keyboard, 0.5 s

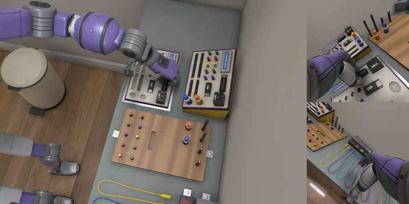R -215 785 -58, -10 99 0, 99 10 -7, 96, tips 15 -12 123, 21 106 124, 4 106 125, -13 107 122. L 30 896 438, 1 100 4, -97 0 23, 9, tips 15 -30 124, 16 -62 125, 7 -45 63, -10 -42 56. Base. Camera 914, -1 93 37, 100 2 0

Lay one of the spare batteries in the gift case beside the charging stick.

L> d1 r26 s6 i3 e1 l1 z5 thumb 0 4 0 index 0 -5 0 middle 0 0 8 ring 0 0 7
